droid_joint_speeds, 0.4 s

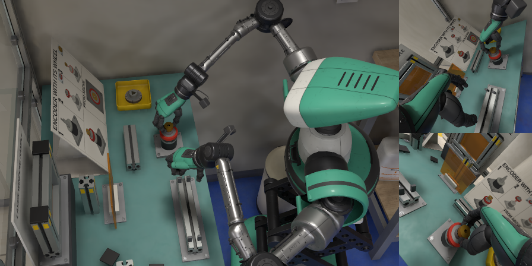R joints 135 60 -132 117 84 -42 31, 509 -183 111, 0 0 -100, 89 46 0, 23, tips 13 28 124, 24 67 125, 6 65 124, -10 42 56, -22 42 51. L joints 100 51 -75 125 76 -77 46, 440 64 202, -1 0 -100, -87 49 0, 68, tips 15 -5 125, 24 -88 126, 6 -88 126, -10 -40 66, -21 -39 60. Torso joints 240. Base. Camera 437 942 1502, -2 -62 -78, -100 -2 4

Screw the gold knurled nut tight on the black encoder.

[-0.43, -0.35, 0.54, 0.10, -0.74, -1.32, 2.33, 0.91, 0.000, -0.022, 0.013, 0.001, 0.010, 0.003, 0.000, 0.009, 0.005, 0.000, 0.000, 0.000, 0.000, 0.000, 0.000, 0.00, 0.00, 0.00, 0.00, 0.01, 0.00, 0.00, 0.29, 0.000, 0.000, 0.000, 0.000, 0.000, 0.000, 0.000, 0.000, 0.000, 0.000, 0.000, 0.000, 0.000, 0.000, 0.000, -0.002, 0.000, 0.000, 0.000]
